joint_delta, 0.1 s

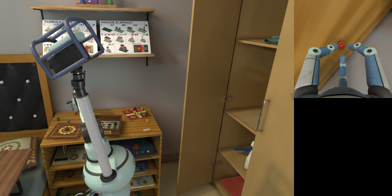R joints 78 69 30 20 64 -1, 174 -754 49, 19 -24 -95, 12 -96 26, 32, tips 0 -24 147, 21 12 147, -20 12 146. Torso joints 169. Base. Camera -150 1083 858, -18 -91 -36, -98 19 1

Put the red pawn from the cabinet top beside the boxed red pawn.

R500498507504493498501t500499500i499500501m500500500 B500500500
